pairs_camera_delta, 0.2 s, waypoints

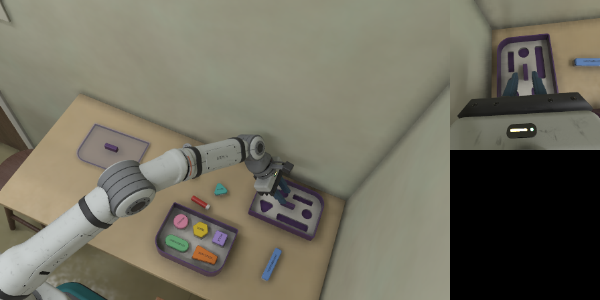R 179 137 1190, 51 64 57, -39 77 -51, 29. Base. Camera 1140, 9 -52 -85

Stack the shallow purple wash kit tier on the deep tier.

position x=-1 y=+4 z=+6 rotation rx=+0.2 ry=+0.3 rz=-0.3 | base forward=+0 left=+0 turn_left=+0.0
